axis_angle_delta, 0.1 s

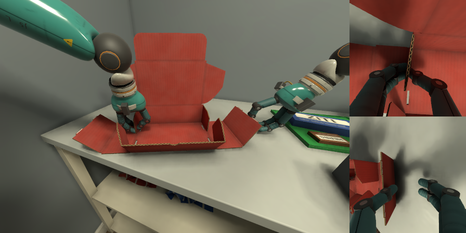R 536 -273 865, 24 50 -83, 5 -86 -50, 43, tips 0 -30 145, 12 30 147, -12 30 147. L 539 131 845, 33 3 -95, 8 -100 0, 0, tips 0 5 142, 12 -7 144, -12 -9 148. Base. Head 0 28. Camera 197 0 1065, 88 0 -47, 0 -100 0

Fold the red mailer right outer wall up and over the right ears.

right position: 0.1 2.3 0.5; rotation: 1.00 0.09 0.00 5.5; gripper: 4.4; thumb: 0.0 -0.1 0.1; index: 0.0 0.0 0.0; middle: 0.0 0.0 0.0
left position: 0.1 0.1 -1.1; rotation: -0.14 0.99 0.02 1.2; thumb: 0.0 -2.6 -1.7; index: 0.0 2.4 -1.2; middle: 0.0 2.8 -1.6
base: 0.0 0.0 0.0
